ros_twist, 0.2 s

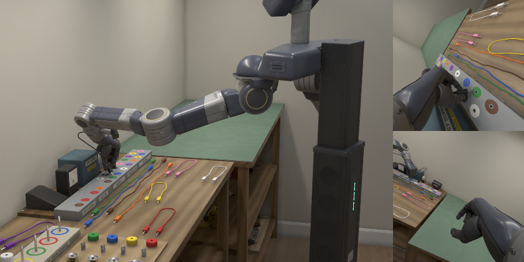R 362 -360 242, 22 36 -91, 88 32 34, 14, tips 15 26 125, 15 67 125, 6 44 74, -10 40 66, -21 39 60. L 611 294 65, 17 0 -99, -1 100 0, 0, tips 14 -36 124, 17 -57 125, 6 -44 65, -10 -41 58, -21 -41 52. Base. Camera -784 1764 681, 55 -80 -24, -82 -57 0

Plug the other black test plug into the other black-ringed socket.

right_twist: {linear: {x: 0.000, y: 0.000, z: 0.000}, angular: {x: 0.00, y: 0.00, z: 0.00}}
right_gripper: {position: 0.014}
right_thumb: {thumb_x: 0.000, thumb_y: 0.000, thumb_z: 0.000}
right_index: {index_x: 0.000, index_y: 0.000, index_z: 0.000}
right_middle: {middle_x: 0.000, middle_y: 0.000, middle_z: 0.000}
right_ring: {ring_x: 0.000, ring_y: 0.000, ring_z: 0.000}
right_little: {little_x: 0.000, little_y: 0.000, little_z: 0.000}
left_twist: {linear: {x: -0.001, y: 0.000, z: 0.004}, angular: {x: 0.00, y: 0.00, z: 0.00}}
left_gripper: {position: 0.000}
left_thumb: {thumb_x: 0.000, thumb_y: 0.000, thumb_z: 0.000}
left_index: {index_x: 0.000, index_y: 0.000, index_z: 0.000}
left_middle: {middle_x: 0.000, middle_y: 0.000, middle_z: -0.007}
left_ring: {ring_x: -0.005, ring_y: -0.001, ring_z: -0.006}
left_little: {little_x: 0.000, little_y: 0.000, little_z: 0.000}
cmd_vel: {linear: {x: 0.000, y: 0.000}, angular: {z: 0.00}}
